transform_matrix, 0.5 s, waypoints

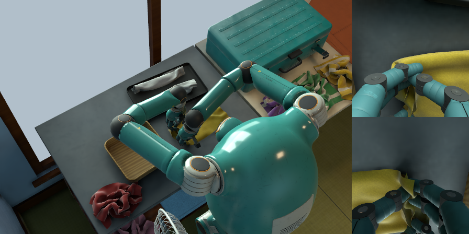R 329 80 812, 18 2 -98, 2 100 3, 0, tips 0 -8 145, 12 2 146, -12 4 147. L 414 78 813, 1 3 -100, 4 -100 -3, 0, tips 0 3 142, 12 8 142, -12 -6 147. Base. Camera -393 620 2466, 43 -29 -85, -53 -85 2
right matrix: -0.984 0.022 0.177 0.329 0.026 0.999 0.023 0.080 -0.177 0.027 -0.984 0.812; gripper: 0.000; thumb: 0.000 -0.008 0.145; index: 0.012 0.002 0.146; middle: -0.012 0.004 0.147
left matrix: 0.999 0.039 0.011 0.414 0.038 -0.999 0.031 0.078 0.012 -0.031 -0.999 0.813; gripper: 0.000; thumb: 0.000 0.003 0.142; index: 0.012 0.008 0.142; middle: -0.012 -0.006 0.147
base: 0.000 0.000 0.000

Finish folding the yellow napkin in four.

right matrix: -0.984 0.022 0.175 0.328 0.027 0.999 0.029 0.080 -0.174 0.033 -0.984 0.811; thumb: 0.000 -0.015 0.144; index: 0.012 0.014 0.146; middle: -0.012 0.015 0.146
left matrix: 0.999 0.038 0.012 0.414 0.038 -0.999 0.032 0.081 0.013 -0.032 -0.999 0.811; thumb: 0.000 0.015 0.144; index: 0.012 -0.014 0.146; middle: -0.012 -0.015 0.146
